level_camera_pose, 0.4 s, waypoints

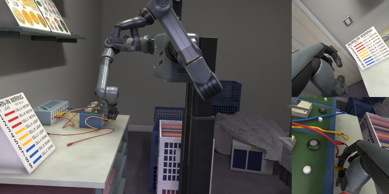R -223 455 1840, -33 94 -3, 36 16 92, 0, tips 15 36 107, 25 55 109, 6 45 64, -14 43 57. L -90 8 1135, -20 98 -2, 97 20 10, 10, tips 18 -28 107, 26 -65 109, 6 -44 75, -13 -40 67. Base. Camera 1307, 1 16 99, 100 -4 0
R444614710467594497536516592000t500500500i500500500m500500500r500500500 L477502534480598498597520510010t500500500i500500500m500500500r500500500 B500500500

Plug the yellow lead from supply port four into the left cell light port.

R441613709467594496536516592000t507519488i499481485 Lt500500499i500499500r500499500
